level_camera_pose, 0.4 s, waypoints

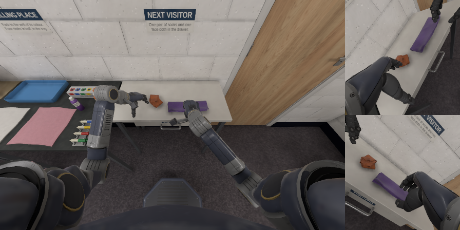R 78 546 406, -3 93 37, -7 -37 93, 35, tips 15 22 124, 21 72 125, 4 72 126, -12 72 121, -27 75 109. L -185 535 420, 0 100 0, -51 0 -86, 96, tips 15 12 123, 21 -105 125, 4 -106 126, -13 -107 122, -28 -103 103. Base. Head 0 55. Camera 1460, 0 82 57, 100 0 0
R520637352497593537493463593035t500500500i500500500m500500500r500500500l500500500 L454634355500600500449500414096t500500500i500500500m500500500r500500500l500500500 B500500500 E500500

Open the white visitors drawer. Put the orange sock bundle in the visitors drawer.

R514635354494590544502456590035 Li500499500l499499499
